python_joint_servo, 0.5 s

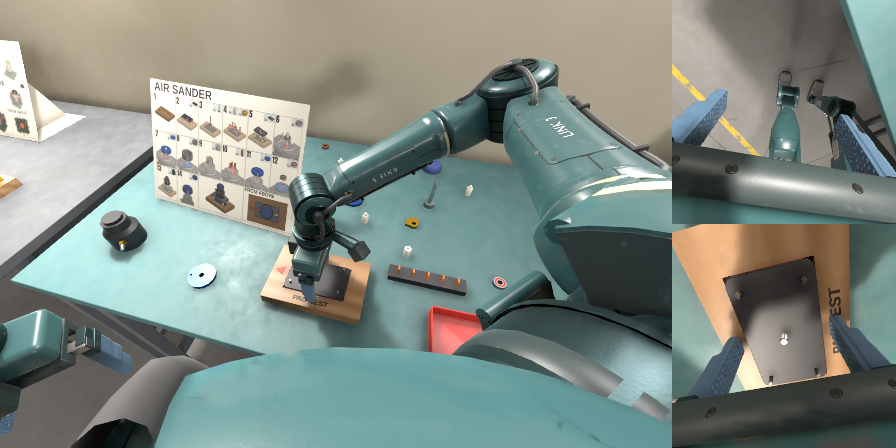R joints 89 42 -114 116 -102 68 31, 374 -156 38, 0 1 -100, -72 70 1, 88. L joints 103 58 -107 135 -89 81 -104, 318 200 154, -1 0 -100, 0 -100 0, 110. Torso joints 459. Base. Head -30 48. Camera 98 -39 525, 58 -33 -74, -50 -87 0
right.servo_j([1.555, 0.734, -1.994, 2.031, -1.783, 1.180, 0.540])
right.gripper.move(0.088)
left.servo_j([1.797, 1.015, -1.868, 2.353, -1.552, 1.417, -1.822])
left.gripper.move(0.110)
torso.move(0.459)
base.move(0.000, 0.000, 0.000)
head.move(-0.524, 0.838)

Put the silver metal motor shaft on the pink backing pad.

right.servo_j([1.596, 0.782, -1.973, 2.056, -1.739, 1.213, 0.525])
right.gripper.move(0.048)
left.servo_j([1.797, 1.014, -1.868, 2.353, -1.552, 1.417, -1.821])
